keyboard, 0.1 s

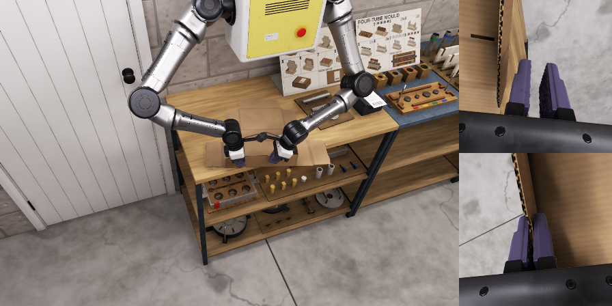R 199 1104 947, -39 92 -1, -4 -1 100, 3. L 59 1068 904, 24 97 1, 4 0 -100, 14. Base. Camera 1153, 1 75 66, 100 -1 0

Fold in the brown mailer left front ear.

R> x3 L> a12 f13 w2 l2
